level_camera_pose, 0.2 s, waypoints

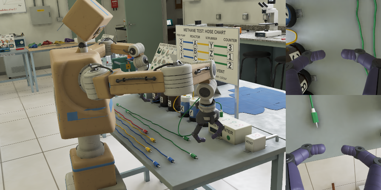R 223 535 1140, 6 98 21, 96 -12 26, 26, tips 0 -22 130, 0 21 130. L 20 537 1718, 23 96 -18, -92 15 -36, 26, tips 0 22 130, 0 -21 131. Base. Camera 629, -2 28 96, 100 7 0
R556634535506598521596488526026t500500500i500500500 L505634679523596482408515464026t500500500i500500500 B500500500

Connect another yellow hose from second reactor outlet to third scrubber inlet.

R554636531503600509596495529026 L502636686510599492406507467026
